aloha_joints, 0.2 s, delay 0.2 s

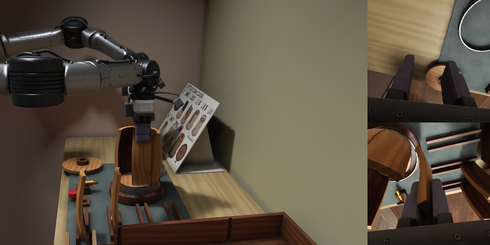R joints 95 40 -96 89 89 -92 47, 585 -249 225, 1 -12 -99, 2 -99 12, 13. L joints 105 19 -116 79 104 -80 55, 605 121 210, 0 14 -99, 0 -99 -14, 40. Torso joints 507. Base. Camera 446 -1243 548, 24 93 -27, 97 -23 6
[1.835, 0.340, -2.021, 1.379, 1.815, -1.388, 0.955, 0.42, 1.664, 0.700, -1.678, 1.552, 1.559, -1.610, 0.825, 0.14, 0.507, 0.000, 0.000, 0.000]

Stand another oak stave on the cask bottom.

[1.836, 0.340, -2.021, 1.379, 1.814, -1.388, 0.955, 0.42, 1.656, 0.678, -1.672, 1.551, 1.559, -1.609, 0.846, 0.00, 0.507, 0.000, 0.000, 0.000]
